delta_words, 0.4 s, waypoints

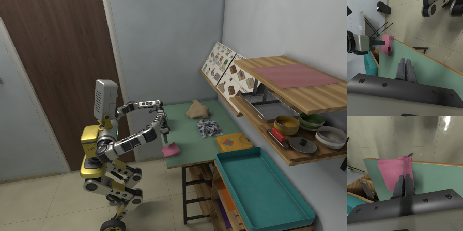R -106 991 1205, 13 93 -33, -33 36 88, 5. L -146 977 1410, 13 62 -78, -10 79 61, 3. Base. Camera 1826, -3 53 85, 100 5 0

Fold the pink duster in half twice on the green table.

R left 4 down 7 near 21 tipaway 11 tipleft 4 open 3 L right 0 open 4 B500500500
